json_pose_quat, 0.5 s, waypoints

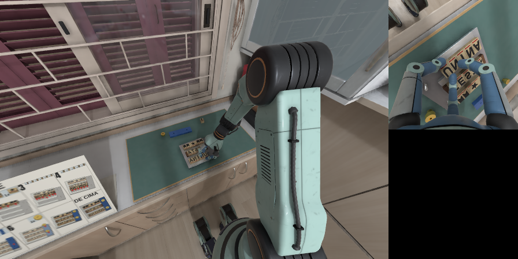R 368 -18 51, 2 46 -89, 86 44 25, 29, tips 0 -25 147, 16 9 145, -22 11 146. Base. Camera 49 178 685, 60 -26 -75, -40 -92 0
{"arm": {"position": [0.368, -0.018, 0.051], "rotation": [0.112, -0.485, -0.841, -0.212], "gripper": 0.029, "thumb": [0.000, -0.025, 0.147], "index": [0.016, 0.009, 0.145], "middle": [-0.022, 0.011, 0.146]}, "base": [0.000, 0.000, 0.000]}

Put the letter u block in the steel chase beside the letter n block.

{"arm": {"position": [0.373, -0.021, 0.070], "rotation": [0.113, -0.489, -0.839, -0.209], "gripper": 0.045, "thumb": [0.000, -0.031, 0.146], "index": [0.024, 0.014, 0.146], "middle": [-0.027, 0.015, 0.146]}}
